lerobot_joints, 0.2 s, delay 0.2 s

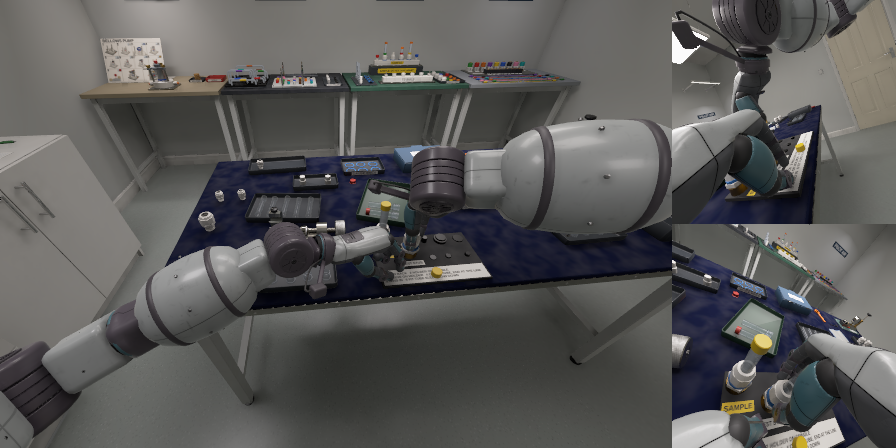R joints 133 51 -107 121 52 -85 103, 714 -201 70, 0 0 -100, 89 -45 0, 35, tips 21 31 153, 34 87 155, 9 85 154. L joints 79 35 -60 114 69 -33 -1, 639 -140 36, 5 -58 -81, -41 73 -55, 0, tips 22 -44 154, 24 -73 155, 9 -54 93. Torso joints 302. Base. Head -1 40. Camera 255 -2 501, 76 -2 -65, -2 -100 0
{"right_j1.pos": 133.3, "right_j2.pos": 50.8, "right_j3.pos": -107.4, "right_j4.pos": 121.5, "right_j5.pos": 52.0, "right_j6.pos": -84.5, "right_j7.pos": 102.9, "right_grip.pos": 29, "right_thumb_x.pos": 21.0, "right_thumb_y.pos": 30.9, "right_thumb_z.pos": 152.9, "right_index_x.pos": 33.9, "right_index_y.pos": 87.2, "right_index_z.pos": 154.6, "right_middle_x.pos": 8.6, "right_middle_y.pos": 85.0, "right_middle_z.pos": 154.0, "left_j1.pos": 79.2, "left_j2.pos": 35.2, "left_j3.pos": -60.2, "left_j4.pos": 114.4, "left_j5.pos": 68.9, "left_j6.pos": -32.9, "left_j7.pos": -0.8, "left_grip.pos": 0, "left_thumb_x.pos": 21.6, "left_thumb_y.pos": -44.0, "left_thumb_z.pos": 153.5, "left_index_x.pos": 23.9, "left_index_y.pos": -73.5, "left_index_z.pos": 154.8, "left_middle_x.pos": 8.9, "left_middle_y.pos": -54.4, "left_middle_z.pos": 92.8, "t1.pos": 302.1, "forward.pos": 0.0, "left.pos": 0.0, "turn_left.pos": 0.0, "pan.pos": -1.3, "tilt.pos": 40.3}

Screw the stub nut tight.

{"right_j1.pos": 133.2, "right_j2.pos": 50.9, "right_j3.pos": -107.5, "right_j4.pos": 121.5, "right_j5.pos": 51.5, "right_j6.pos": -84.2, "right_j7.pos": 102.7, "right_grip.pos": 38, "right_thumb_x.pos": 21.8, "right_thumb_y.pos": 25.3, "right_thumb_z.pos": 152.9, "right_index_x.pos": 33.9, "right_index_y.pos": 91.2, "right_index_z.pos": 154.6, "right_middle_x.pos": 8.7, "right_middle_y.pos": 91.0, "right_middle_z.pos": 154.0, "left_j1.pos": 78.9, "left_j2.pos": 35.0, "left_j3.pos": -60.6, "left_j4.pos": 113.7, "left_j5.pos": 69.1, "left_j6.pos": -32.6, "left_j7.pos": -1.5, "left_grip.pos": 17, "left_thumb_x.pos": 18.5, "left_thumb_y.pos": -23.5, "left_thumb_z.pos": 156.6, "left_index_x.pos": 23.5, "left_index_y.pos": -73.6, "left_index_z.pos": 154.8, "left_middle_x.pos": 8.9, "left_middle_y.pos": -54.4, "left_middle_z.pos": 93.0, "t1.pos": 301.8, "forward.pos": -0.1, "left.pos": -0.2, "turn_left.pos": 0.0, "pan.pos": -1.5, "tilt.pos": 40.4}
